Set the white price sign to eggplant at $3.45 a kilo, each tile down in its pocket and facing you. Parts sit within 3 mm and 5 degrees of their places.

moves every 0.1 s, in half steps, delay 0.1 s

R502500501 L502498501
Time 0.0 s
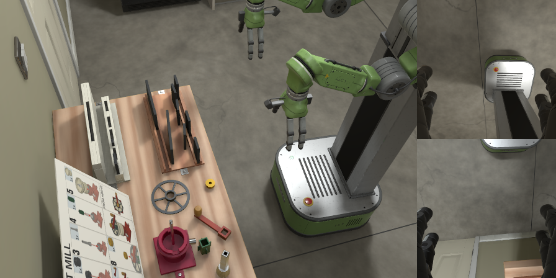C554 R540757547500600500520500402126t518426647i518574647m482574647r482426647e609722564 L563757449500600500480500598126t518574647i518426647m482426647r482574647e633722468

R509506505500504500500t500506500i500494500m500494500r500506500
R518518512500510500500t500512500i500489500m500489500r500511500
R531536522500520500500t500511500i500489500m500489500r500511500
R544552531500530500500t500509499i500490499m500490499r500510499e551540512
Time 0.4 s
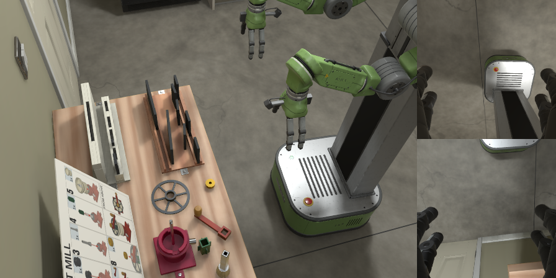C554 R542760549500600500514500401113t518435647i518565647m482565647r482435647e611724564 L563757449500600500480500598126t518574647i518426647m482426647r482574647e633721468

R543550533500530500500t500506500i500489500m500489500r500511500e553530511
R534538526500522500500t500505500i500489500m500489500r500511500e542516507
R520522513500514500500t500505500i500488500m500488500r500512500e525506505
R509510505t500507500i500489500m500489500r500511500
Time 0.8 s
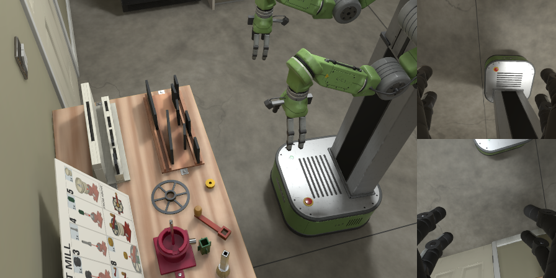C554 R550770555500600500495500400092t518444647i518552647m482552647r482448647e622731567 L563757449500600500480500598126t518574647i518426647m482426647r482574647e633722468

Rt500508500i500489500m500489500r500511500
Rt500508500i500495500m500495500r500505500
Rt500509500i500495500m500495500r500505500
Rt500509500i500496500m500496500r500504500
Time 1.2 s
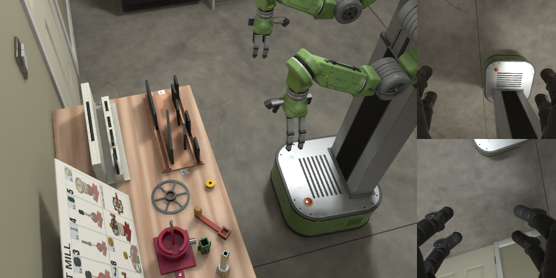C554 R550771555500600500494500400071t518454647i518541647m482541647r482459647e623731567 L563757449500600500480500598126t518574647i518426647m482426647r482574647e633722468

Rt500499500i500499500m500499500r500501500
R503498499t500506499i500485498m500485498r500515498
Rt500503500i500498500m500498500r500502500
R502498501t500505500i500501500m500501500r500499500
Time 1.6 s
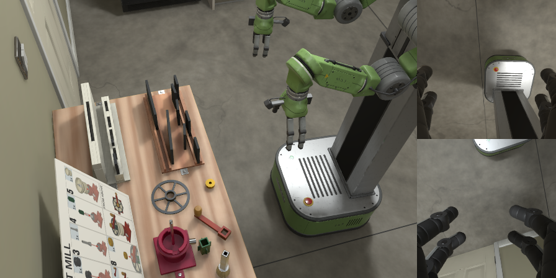C554 R550771555500600500494500400054t518461646i518532646m482532646r482468646e623731567 L563757449500600500480500598126t518574647i518426647m482426647r482574647e633722468

hold
hold
R504498500e502498501 Le502496501
R503490499e502490501 L503490499e502488501
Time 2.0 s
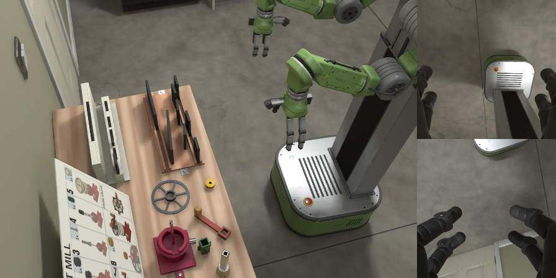C554 R550770555500600500494500400057t518463647i518536647m482536647r482463647e623731567 L563757449500600500480500598126t518574647i518426647m482426647r482574647e633721468

R502474501e500478500 L503474499e500476500
R502460501e500466500 L502460501e500466500
R502452501e500456500 L502452501e498460499
R502450501e500454500 L502452501e498458499
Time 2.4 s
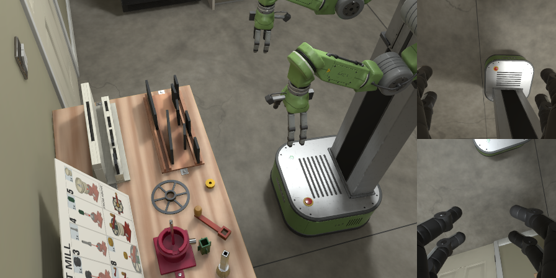C554 R550763555500600500494500400058t518463647i518537647m482537647r482463646e623724567 L563749449500600500480500598126t518574647i518426647m482426647r482574647e633714468

R502452501e500456500 L502454501e500456500
R502456501e500456500 L502456501e500456500
R503456499e502456501 L503456499e500456500
R503456499e500456500 L503456499e500458500
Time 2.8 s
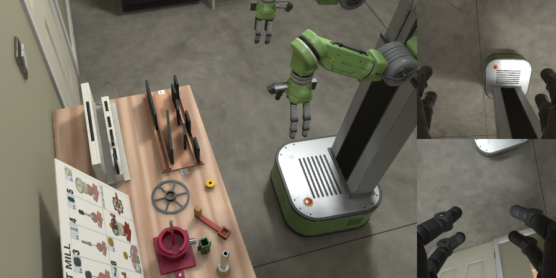C554 R550754555500600500494500400058t518463647i518537647m482537647r482463646e623716567 L563741449500600500480500598126t518574647i518426647m482426647r482574647e633707468

R502458501e500458500 L502458501e502458501
R502468501e502464501 L502468501e503462502
R502484501e502480501 L502482501e503478502
hold
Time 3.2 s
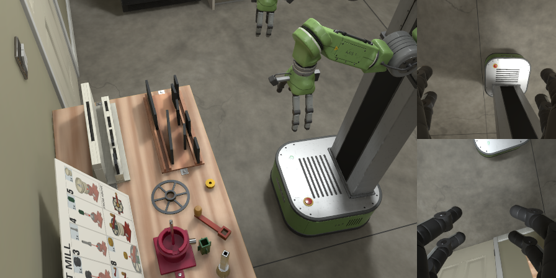C554 R550746555500600500494500400058t518463647i518537647m482537646r482463646e623706567 L563733449500600500480500598126t518574647i518426647m482426647r482574647e633697468

hold
hold
hold
B501501500
B505504503
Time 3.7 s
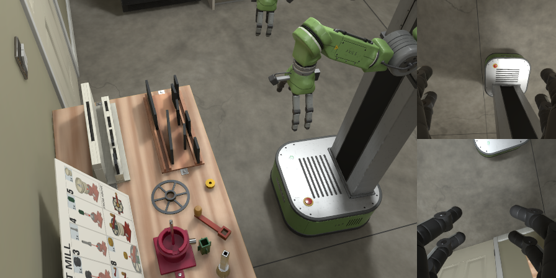C554 R550746555500600500494500400058t518463647i518537647m482537646r482463646e623706567 L563733449500600500480500598126t518574647i518426647m482426647r482574647e633697468

L503500499 B513510506
B521517510
B529523514
B536528518
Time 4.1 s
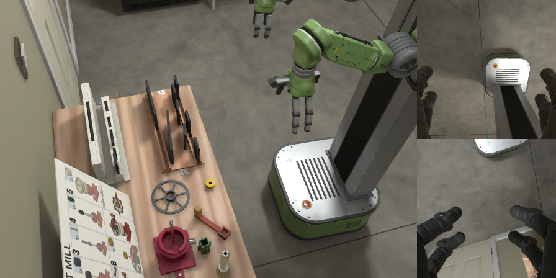C554 R545746548500600499496499400058t518463647i518537647m482537647r482463646e615706558 L561732442500600499478501598126t518574647i518426647m482426647r482574647e628697459

B542533520
B546537522
B549539524
B550541525
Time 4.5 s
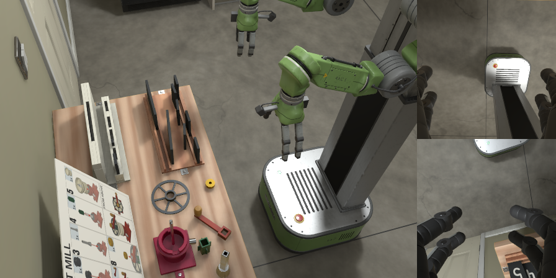C554 R527746521500600500503500400058t518463647i518537647m482537646r482463646e596706536 L549733416500600500472500596126t518574647i518426647m482426647r482574647e616697438

B551542525
B552542525
B551540525
B548538524
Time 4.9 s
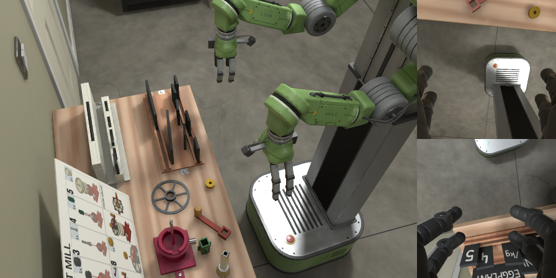C554 R510746489500600500510500401058t518463647i518537646m482537646r482463646e577706509 L540733386500600500465500594126t518574647i518426647m482426647r482574647e604697413

B543535522
B538531519
B532526515
B526520512
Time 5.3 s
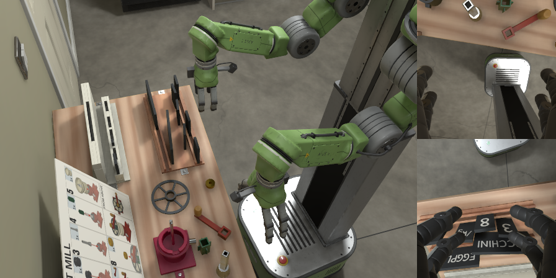C554 R497746461500600500517500401058t518463647i518537647m482537646r482463646e565706488 L534733360500600500459500591126t518574647i518426647m482426647r482574647e598697393

B518514509
B510507505
hold
hold
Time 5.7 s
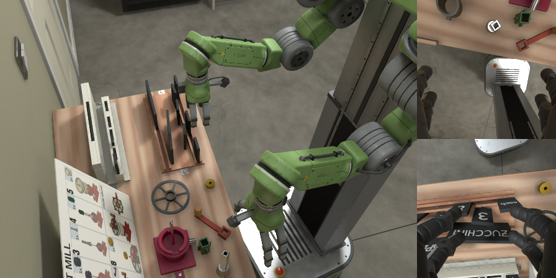C554 R493746451500600500519500402058t518463647i518537646m482537646r482463646e561706481 L532733351500600500457500590126t518574647i518426647m482426647r482574647e596697388

hold
hold
hold
hold
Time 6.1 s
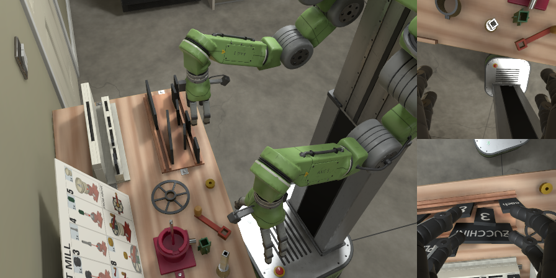C554 R494746453500600500519500402058t518463647i518537647m482537647r482463646e561706481 L532733353500600500457500590126t518574647i518426647m482426647r482574647e595697388

hold
hold
hold
hold
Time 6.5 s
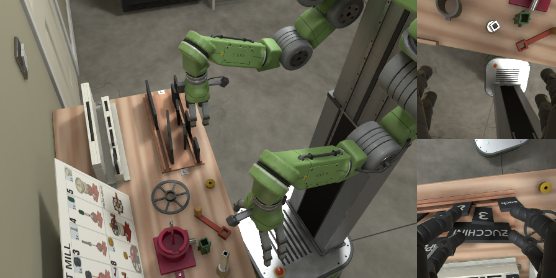C554 R493746452500600500519500402058t518463647i518537647m482537647r482463647e561706481 L532733352500600500457500590126t518574647i518426647m482426647r482574647e595697388

R499502502500490500500t500505500i500495500m500495500r500505500
R496508500500476500500t500511500i500489500m500489500r500511500
R491514500500458500500t500512500i500488500m500488500r500512500
R488520500500444500500t500512500i500488500m500488500r500512500
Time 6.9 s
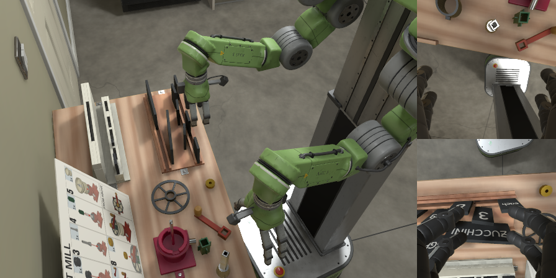C554 R493747452500600500527500404048t518468647i518532647m482532647r482468647e560706481 L532733352500600500457500590126t518574647i518426647m482426647r482574647e595697388

R487522499500436500500t500504499i500495499m500495499r500505499
R486522501500434500500t500512496i500482494m500482494r500518494
R486522501499434502500t500503500i500496500m500496500r500504500
R486522501499432502500t500507498i500490497m500490497r500510497
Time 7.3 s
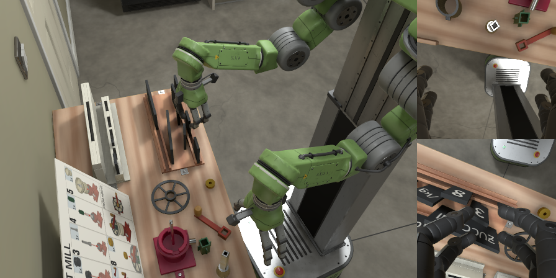C554 R489752452501600500567500426023t518480645i518519645m482519645r482481645e558707480 L532733352500600500457500590126t518574647i518426647m482426647r482574647e595697388

R488522500499432502500t500497502i500505503m500505503r500495503
R487522499499434502500
R487522499500436500500
R487520502502438501500
